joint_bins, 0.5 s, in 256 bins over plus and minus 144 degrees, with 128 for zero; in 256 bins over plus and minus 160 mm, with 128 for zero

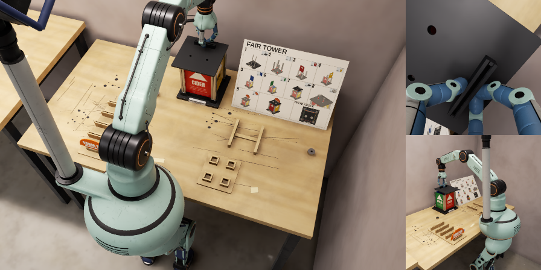R joints 2 46 60 0 72 -2, 625 -20 254, -5 -1 -100, 100 1 -5, 7, tips 0 -16 145, 4 8 141, -6 8 142. Torso joints 304. Base. Camera -462 -406 1252, 53 20 -82, 33 -95 -2

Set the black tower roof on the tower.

128 134 118 128 132 128 47 128 128 128 128 128 128 128 128 128 128 128 128 128
